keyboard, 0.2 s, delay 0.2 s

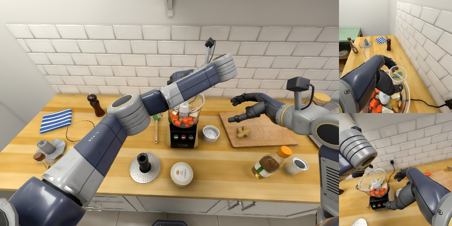R 217 327 326, -68 67 31, 41 0 91, 75, tips 15 2 124, 23 91 126, 6 91 125, -10 40 66, -22 39 59. L 50 351 522, 2 76 65, 100 -1 -2, 46, tips 15 -15 124, 23 -75 125, 6 -76 125, -10 -43 56, -22 -42 51. Base. Head 2 46. Camera 657, 0 72 69, 100 0 0

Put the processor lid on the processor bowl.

L> f1 s2 x15
